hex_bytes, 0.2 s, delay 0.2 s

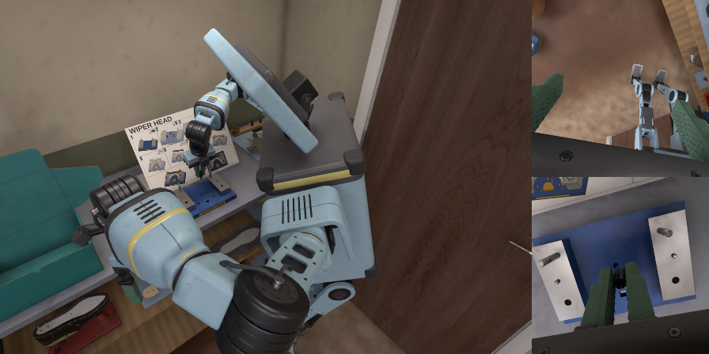R -236 789 960, -10 98 15, 79 -1 62, 13. L -236 586 382, 0 100 0, 4 0 100, 110. Base. Camera 1770, 2 64 77, 100 -3 0

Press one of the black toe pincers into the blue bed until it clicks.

7BE7EE92E800800800FFF800800800800800800000800800800
